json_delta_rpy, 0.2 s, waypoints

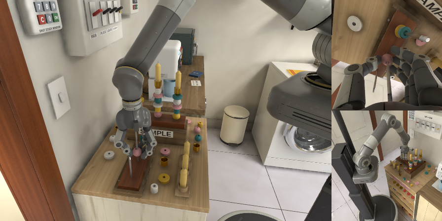R 454 416 81, -3 -2 -100, -42 -91 3, 27, tips 0 -25 176, 30 18 177, 0 25 179, -30 19 177. Base. Camera -44 728 564, 65 -59 -48, -66 -75 2

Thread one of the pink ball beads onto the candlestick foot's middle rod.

{"arm": {"position": {"x": 0.0, "y": 0.0, "z": 0.1}, "grip": 0.19, "thumb": {"thumb_x": 0.0, "thumb_y": -1.5, "thumb_z": 0.0}, "index": {"index_x": 0.0, "index_y": 2.1, "index_z": 0.0}, "middle": {"middle_x": 0.0, "middle_y": 1.5, "middle_z": 0.0}, "ring": {"ring_x": 0.0, "ring_y": 2.0, "ring_z": 0.0}}}
